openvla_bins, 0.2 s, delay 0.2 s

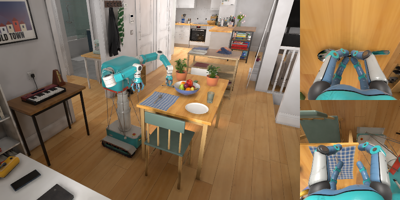R -113 -98 1815, 0 89 45, -29 -43 85, 55, tips 0 -34 123, 34 0 123, 0 34 123, -34 0 123. L 232 -182 2363, 1 90 44, -93 16 -32, 10, tips 0 12 123, 12 0 123, 0 -12 123, -11 0 123. Base. Camera 931, -1 -89 -45

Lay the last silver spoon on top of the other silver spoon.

128 128 128 128 128 128 112 128 128 128 128 128 128 128 128 128 128 128 128 124 116 124 128 128 128 1 128 128 128 128 128 128 128 128 128 128 128 128 128 128 128
